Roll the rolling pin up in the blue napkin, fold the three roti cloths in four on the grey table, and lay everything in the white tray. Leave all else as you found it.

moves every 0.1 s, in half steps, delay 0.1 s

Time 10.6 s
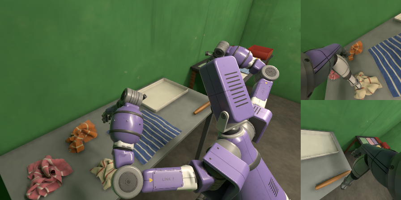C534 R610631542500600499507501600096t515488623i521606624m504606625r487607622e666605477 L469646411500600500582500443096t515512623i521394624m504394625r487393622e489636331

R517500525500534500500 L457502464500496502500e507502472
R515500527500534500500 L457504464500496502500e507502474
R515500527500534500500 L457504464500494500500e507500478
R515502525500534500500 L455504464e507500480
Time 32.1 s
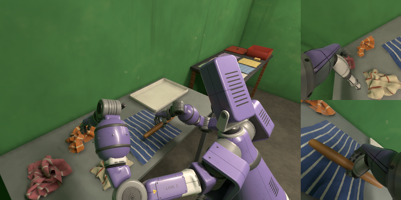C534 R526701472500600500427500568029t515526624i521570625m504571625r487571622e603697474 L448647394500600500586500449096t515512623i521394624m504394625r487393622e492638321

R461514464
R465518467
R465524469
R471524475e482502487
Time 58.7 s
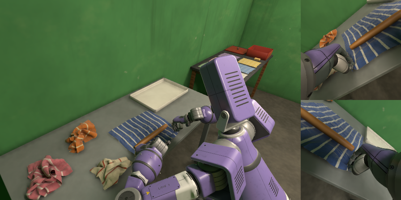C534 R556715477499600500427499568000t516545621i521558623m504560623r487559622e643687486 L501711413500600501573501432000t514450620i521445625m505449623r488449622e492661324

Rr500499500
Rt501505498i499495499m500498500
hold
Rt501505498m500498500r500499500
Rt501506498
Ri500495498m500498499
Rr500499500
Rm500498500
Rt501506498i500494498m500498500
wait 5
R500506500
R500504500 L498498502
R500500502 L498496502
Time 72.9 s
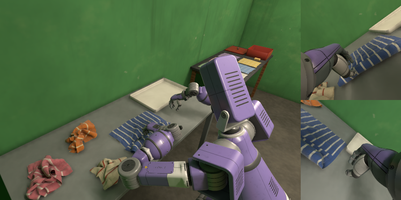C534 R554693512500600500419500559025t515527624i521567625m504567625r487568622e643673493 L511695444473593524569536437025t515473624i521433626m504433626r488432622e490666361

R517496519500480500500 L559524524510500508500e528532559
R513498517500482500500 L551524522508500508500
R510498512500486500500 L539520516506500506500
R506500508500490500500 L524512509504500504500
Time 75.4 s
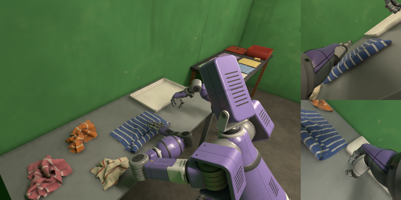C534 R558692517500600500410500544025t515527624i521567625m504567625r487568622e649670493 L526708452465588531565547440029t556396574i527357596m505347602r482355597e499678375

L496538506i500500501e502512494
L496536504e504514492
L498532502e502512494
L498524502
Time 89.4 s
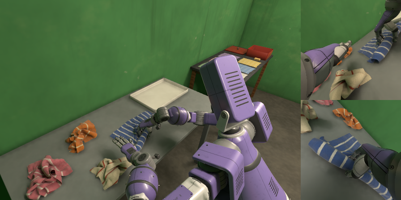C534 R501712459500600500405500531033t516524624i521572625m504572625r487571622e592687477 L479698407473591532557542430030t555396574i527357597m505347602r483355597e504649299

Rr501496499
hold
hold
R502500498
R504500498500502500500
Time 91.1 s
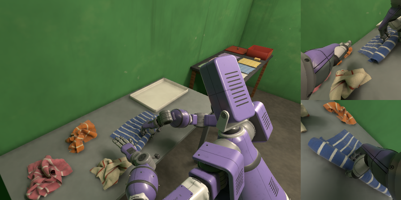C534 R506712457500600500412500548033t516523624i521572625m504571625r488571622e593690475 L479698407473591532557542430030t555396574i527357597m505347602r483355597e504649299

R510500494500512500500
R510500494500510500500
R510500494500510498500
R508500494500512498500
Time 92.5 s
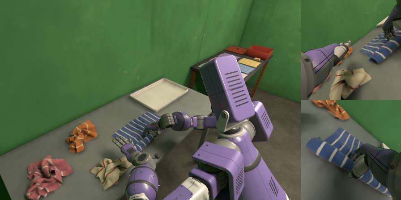C534 R510712455500600500422500563033t516523624i521572625m504571625r488571622e592692472 L479698407473591532557542430030t555396574i527357597m505347602r483355597e504649299

Rt499496500i500503500m500504501r500505499
Rt499490500i500509500m500509501r500510499
Rt499488500i500510500m500510500r500511500
Rt500492500i500506500m500506500r500506500
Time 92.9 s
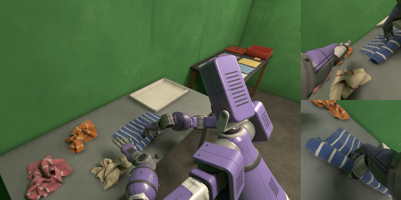C534 R510712455500600500422500563044t515518624i521577625m504577626r488578621e592692472 L479698407473591532557542430030t555396574i527357597m505347602r483355597e504649299

Rt500497500
hold
R500496500
R502494500
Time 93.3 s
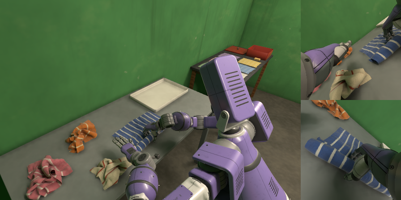C534 R510712455500600500422500563054t515512624i521581625m504581625r488581622e592692472 L479698407473591532557542430030t555396574i527357597m505347602r483355597e504649299

R502484500
R502474502
R500462502e488480510
R502458502
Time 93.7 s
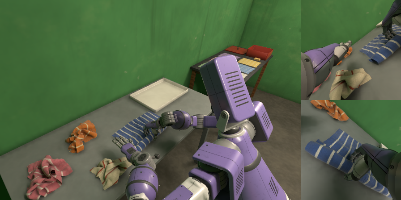C534 R510708455500600500422500563054t515512624i521581625m504581625r488581622e591691473 L479698407473591532557542430030t555396574i527357597m505347602r483355597e504649299

R502456502
R502458502
R504466506
R510474512
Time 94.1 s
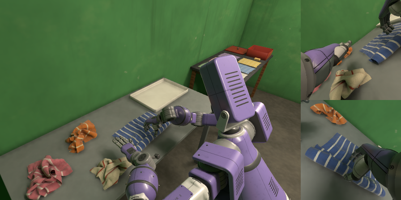C534 R511700455500600500422500563054t515512624i521581625m504581625r488581622e588687474 L479698407473591532557542430030t555396574i527357597m505347602r483355597e504649299

R517478527500498500500
R524482541
R532482557500496500500
R541482572
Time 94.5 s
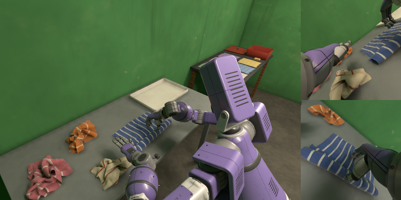C534 R514695462500600500421500562054t515512624i521581625m504581625r488581622e590685477 L479698406473591532557542430030t555396574i527357597m505347602r483355597e504649299

R547482582500494500500e566484543
R551486588500494500500e574482543
R556486594500494500500
R558488596500492500500
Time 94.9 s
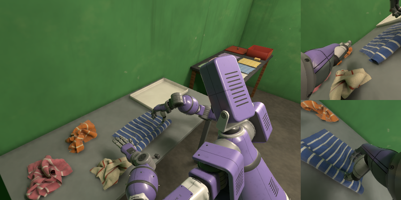C534 R524692479500600500419500558054t515512624i521581625m504581625r488581622e603682486 L479698406473591532557542430030t555396574i527357597m505347602r483355597e504649299

R558490596500492498500
R558492596500492498500
R553494586500492500500
R551496580500490500500
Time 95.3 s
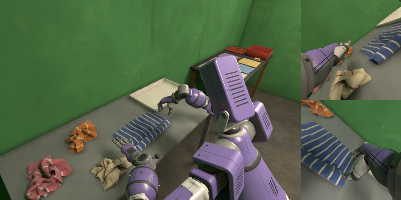C534 R535690498500600500416500554054t515512624i521581625m504581625r488581622e619679492 L479698407473591532557542430030t555396574i527357597m505347602r483355597e504649299

R547498574500490500500
R545500568500488500500
R546500564500486500500
R546502562500482500500
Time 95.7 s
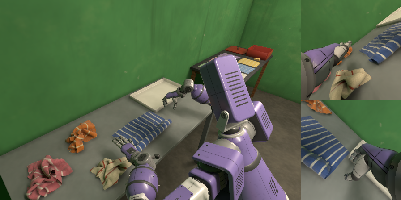C534 R545690513500600500411500546054t515512624i521581625m504581625r488581622e631676493 L479698407473591532557542430030t555396574i527357597m505347602r483355597e504649299

R540502556500482500500
R530500545500486500500
R519500529500492500500
hold
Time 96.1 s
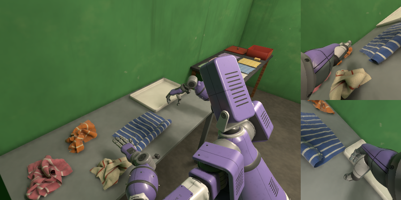C534 R552690524500600500407500536054t515512624i521581625m504581625r488581622e638673494 L479698407473591532557542430030t555396574i527357597m505347602r483355597e504649299

R502500502
hold
hold
L508502508
L515504519500502498500
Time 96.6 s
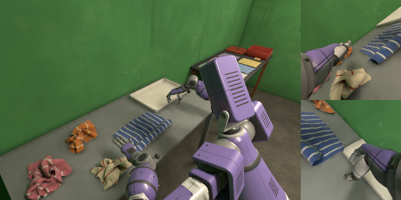C534 R553690525500600500407500536054t515512624i521581625m504581625r488581622e639673494 L479698407473591532558542430030t555396574i527357597m505347602r483355597e504649299

L525508533502504498500
L534510545504506498500
L546512554506506498500e468518551
L550514558506506498500
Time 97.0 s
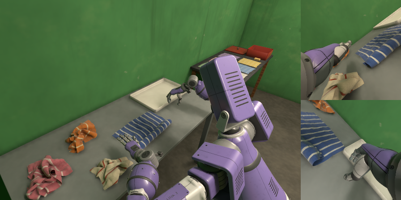C534 R553690525500600500407500536054t515512624i521581625m504581625r488581622e638673494 L485699414476591535556542429030t555396574i527357597m505347602r483355597e501652305

L550514560506506498500
L550516558504506496500
L550516558504506496500
L550516554504504498500
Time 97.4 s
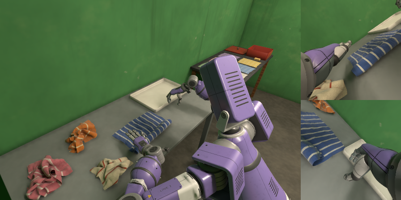C534 R553690525500600500407500536054t515512624i521581625m504581625r488581622e638673494 L495702426479590539554544428030t555396574i527357597m505347602r483355597e494657317

L552518552504504498500
L556518550504504498500e489534570
L562518548506504498500e495536574
L568520547506504498500e501542576
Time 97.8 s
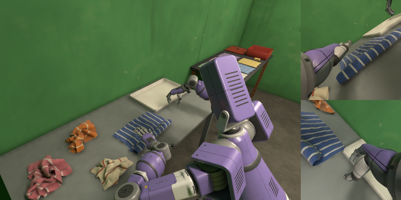C534 R553690525500600500407500536054t515512624i521581625m504581625r488581622e638673494 L506706437481589542552545428030t555396574i527357597m505347602r483355597e491665331

L574522543504504496500e509548576
L575520539e511546574
L569520533504502498500e517544567
L567522531504502498500e520544559
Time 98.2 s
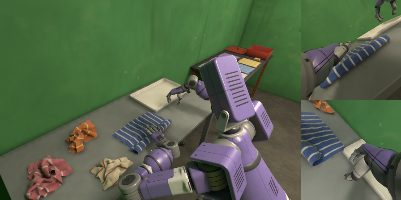C534 R553690525500600500407500536054t515512624i521581625m504581625r488581622e638673494 L521710446484588545552547428030t555396574i527357597m505347602r483355597e492674347

L555522524504502498500e522538547
L543520518502502498500e519528535
L528520509
L516520503
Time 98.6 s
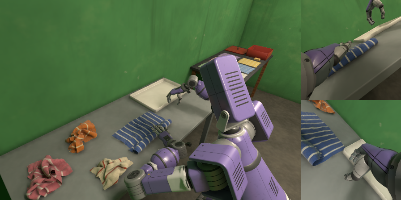C534 R553690525500600500407500536054t515512624i521581625m504581625r488581622e638673494 L532714451485587547551548429030t555396574i527357597m505347602r483355597e496682357

L508520500
L504520500
L500518498
L500518498
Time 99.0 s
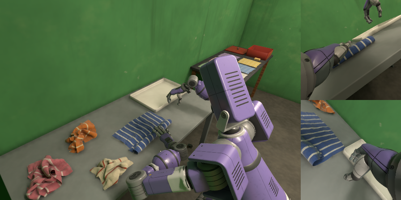C534 R553690525500600500407500536054t515512624i521581625m504581625r488581622e639673494 L533718451485587547551548429030t555396574i527357597m505347602r483355597e498685358

L500516498
L502514500
L500512500
hold
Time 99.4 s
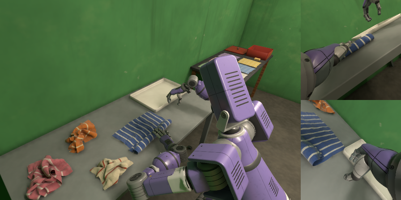C534 R553690525500600500407500536054t515512624i521581625m504581625r488581622e639673494 L533721451485587547551547429030t555396574i527357597m505347602r483355597e499686357

hold
L500500500
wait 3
L498502502
L496504504
L492504508
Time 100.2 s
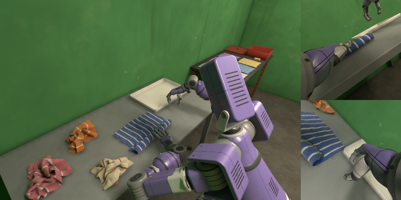C534 R553690525500600500407500536054t515512624i521581625m504581625r488581622e639673494 L533722451485587547551547429030t555396574i527357597m505347602r483355597e499687357

L490504510
L490504510
L490506510
L488506510
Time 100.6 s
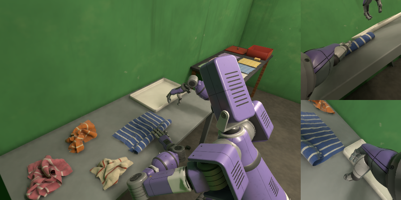C534 R553690525500600500407500536054t515512624i521581625m504581625r488581622e639673494 L531723453485587547551547429030t555396574i527357597m505347602r483355597e499687357

L488504510
L488504510
L488504512
L488504512
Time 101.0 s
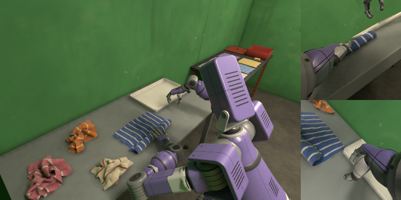C534 R553690525500600500407500536054t515512624i521581625m504581625r488581622e639673494 L529724455485587547551547429030t555396574i527357597m505347602r483355597e499686357

L488504512
L488506510
L488506510
L488504510
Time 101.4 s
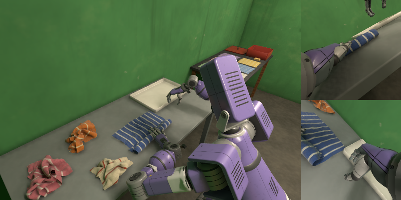C534 R553690525500600500407500536054t515512624i521581625m504581625r488581622e639673494 L526725457485587547551547429030t555396574i527357597m505347602r483355597e498686357

L490504512
L490506510
L488506510
L488506510500500500500
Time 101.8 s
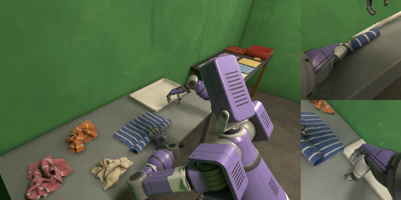C534 R553690525500600500407500536054t515512624i521581625m504581625r488581622e639673494 L524726459485587547551548429030t555396574i527357597m505347602r483355596e498686358

L488506512r499501502
L488506510
L488506510
L488506510r500502503
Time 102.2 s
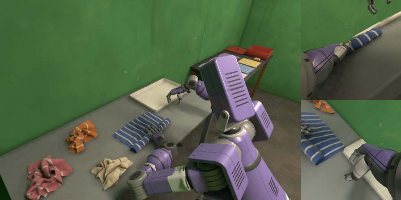C534 R553690525500600500407500536054t515512624i521581625m504581625r488581622e639673494 L521726461485586548551548429029t555396574i527357597m505347602r482354596e498685359

L488506510500500498500t500500501
L488508510
L490508508r499501501
L492506504
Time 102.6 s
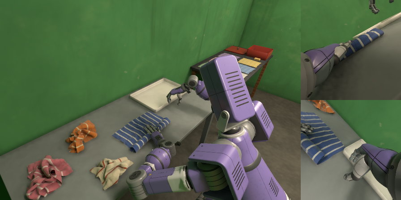C534 R553690525500600500407500536054t515512624i521581625m504581625r488581622e639673494 L519725463485586549551549429029t556396574i527357597m505347602r483354597e498685359

L494506502t500501502
Lr500502502
Lt500502502r500502502
L500506498498500500500t499501503
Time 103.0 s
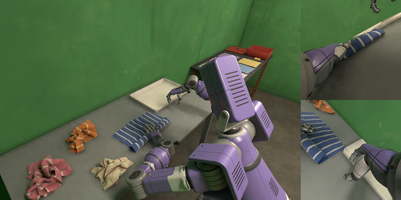C534 R553690525500600500407500536054t515512624i521581625m504581625r488581622e639673494 L518725464485586549551549429029t557396573i527357597m505347602r482355598e498684359

hold
hold
Lt498501503
Lr500499499
hold
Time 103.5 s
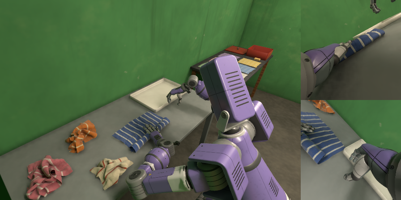C534 R553690525500600500407500536054t515512624i521581625m504581625r488581622e639673494 L518725464485586549551549429030t557396574i527357597m505347602r482357599e498684359

L498504500t498501503r501499499
L498500500r501499499
L500494498t497501503
L500486498496500500500
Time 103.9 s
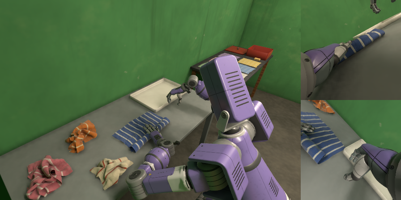C534 R553690525500600500407500536054t515512624i521581625m504581625r488581622e639673494 L518725464485586549551549429030t556397575i527357597m505347602r483355598e498684359

L504482496t498500501
L512482490t500499499
L529486481t502499498
L545488470e504508500
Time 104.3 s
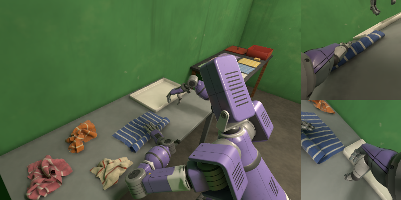C534 R553690525500600500407500536054t515512624i521581625m504581625r488581622e639673494 L519722463485587547551548428030t554397577i527357597m505347602r483355597e497683359

L551492468t502500499e506510500
L543494472t500500499e506510500
L531500481
L514508491
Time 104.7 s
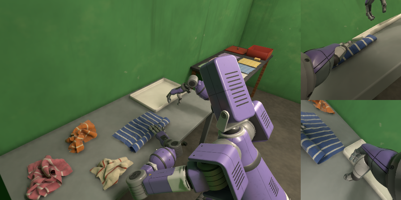C534 R553690525500600500407500536054t515512624i521581625m504581625r488581622e639673494 L528720457485587547551548428030t556396575i527357597m505347602r483355597e498685359

L506512496
L502514498
L500512500
hold
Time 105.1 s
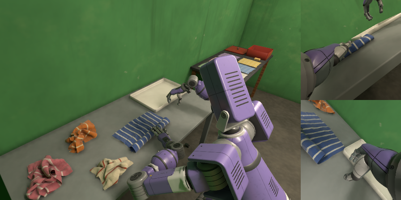C534 R553690525500600500407500536054t515512624i521581625m504581625r488581622e639673494 L530722455485587547551548428030t555396574i527357597m505347602r483355597e499687358

L500502500
hold
hold
L500502500
L500504500
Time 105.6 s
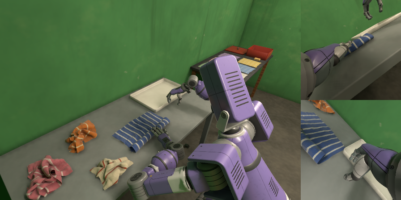C534 R553690525500600500407500536054t515512624i521581625m504581625r488581622e639673494 L530723455485587547551548428030t555396574i527357597m505347602r483355597e499687358

L500506500
L500508500r499501501
L500508500
L500500500500500500500
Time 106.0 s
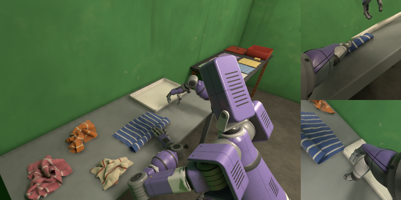C534 R553690525500600500407500536054t515512624i521581625m504581625r488581622e639673494 L530724456485587547551548428030t555396574i527357597m505347602r483353595e500688358

Lr499503504
Lr499504504
hold
hold
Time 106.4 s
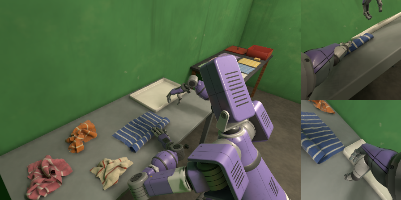C534 R553690525500600500407500536054t515512624i521581625m504581625r488581622e639673494 L530723456485587548550548428030t555396574i527357597m505347602r482354596e500688358

Lr500503503
hold
L498502502500498498500
Lr499503504
L494504506
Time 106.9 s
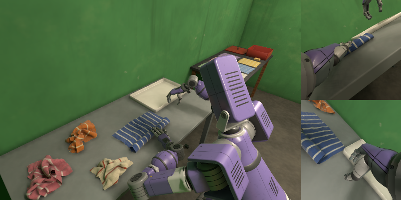C534 R553690525500600500407500536054t515512624i521581625m504581625r488581622e639673494 L530723456485587548551548429030t555396574i527357597m505347602r483355597e500688358

L490502508
L488502512
L485502513
L485504513
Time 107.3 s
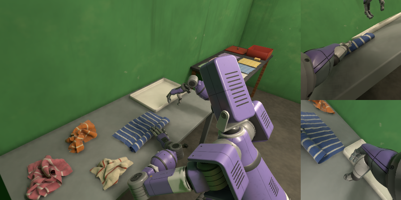C534 R553690525500600500407500536054t515512624i521581625m504581625r488581622e639673494 L528723457484587548551548429030t555396574i527357597m505347602r482355597e500687358

L483504513
L485502513
L483502513500500498500
L483502513
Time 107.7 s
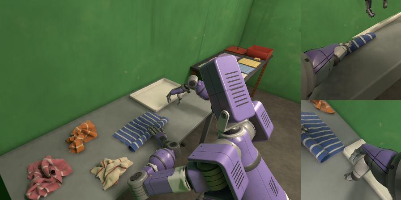C534 R553690525500600500407500536054t515512624i521581625m504581625r488581622e639673494 L525724460485587547551548429030t555396574i527357597m505347602r482355598e499687359

L483502513r500503503
L485502513
L485502513
L483502513r500501501
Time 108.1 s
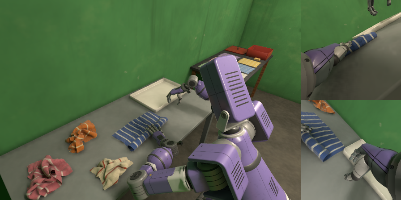C534 R553690525500600500407500536054t515512624i521581625m504581625r488581622e639673494 L522724462485587548551548429030t555396574i527357597m505347602r482357599e499686359

L483504513r500500501
L485504513500500498500r500499500
L485502513
L485504513r500501500
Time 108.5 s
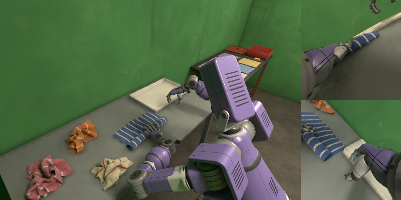C534 R553690525500600500407500536054t515512624i521581625m504581625r488581622e639673494 L518724465485587548551548429030t555396574i527357597m505347602r482355597e499685360

L483506513r500500499
L483506513r500501501
L485506513r500502502
L485504513r500501500
